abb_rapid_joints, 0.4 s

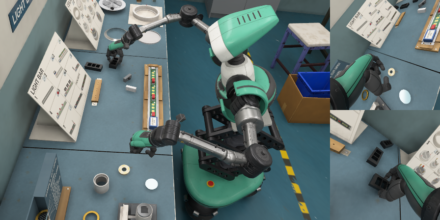R joints 123 52 -105 91 -113 63 -121, 689 -265 801, -1 0 -100, 98 -22 -1, 22, tips 15 21 125, 15 73 126, 7 44 74, -10 40 66, -21 39 59. L joints 129 89 -87 95 109 -78 -27, 523 443 921, -1 0 -100, -83 56 1, 11, tips 17 -29 106, 18 -65 108, 7 -44 74, -10 -40 66, -21 -39 59. Torso joints 93. Base. Camera 569 1169 1852, -10 -71 -69, -99 2 12
T_ROB_R: MoveAbsJ [122.8,52.0,-105.1,90.8,-113.1,62.8,-121.1], vmax, fine, tool0;
T_ROB_R: g_MoveTo 22.5;
T_ROB_R: Set_thumb [15.0,20.7,125.0];
T_ROB_R: Set_index [15.0,72.6,125.9];
T_ROB_R: Set_middle [6.7,43.8,74.5];
T_ROB_R: Set_ring [-9.5,39.7,65.5];
T_ROB_R: Set_little [-21.5,39.3,59.5];
T_ROB_L: MoveAbsJ [128.9,89.4,-87.5,94.5,108.8,-78.4,-26.9], vmax, fine, tool0;
T_ROB_L: g_MoveTo 10.7;
T_ROB_L: Set_thumb [17.5,-28.7,106.2];
T_ROB_L: Set_index [17.6,-65.0,107.5];
T_ROB_L: Set_middle [6.6,-43.8,73.8];
T_ROB_L: Set_ring [-10.1,-40.2,65.9];
T_ROB_L: Set_little [-21.3,-39.4,59.1];
Set_torso [92.7];
Set_base [0.0,0.0,0.0];

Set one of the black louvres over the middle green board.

T_ROB_R: MoveAbsJ [123.7,52.1,-104.5,90.9,-112.3,64.0,-121.9], vmax, fine, tool0;
T_ROB_R: g_MoveTo 6.2;
T_ROB_R: Set_thumb [16.0,38.0,119.9];
T_ROB_R: Set_index [16.9,54.6,120.8];
T_ROB_R: Set_middle [6.7,43.9,69.7];
T_ROB_R: Set_ring [-9.5,39.9,61.6];
T_ROB_R: Set_little [-21.0,39.3,56.5];
T_ROB_L: MoveAbsJ [128.9,89.4,-87.5,94.6,108.8,-78.5,-26.9], vmax, fine, tool0;
T_ROB_L: g_MoveTo 10.2;
T_ROB_L: Set_thumb [17.3,-28.7,106.2];
T_ROB_L: Set_index [17.2,-64.7,107.4];
T_ROB_L: Set_middle [6.6,-43.9,74.0];
T_ROB_L: Set_ring [-10.2,-40.2,66.0];
T_ROB_L: Set_little [-21.2,-39.3,59.5];
Set_base [0.0,-0.1,0.0];
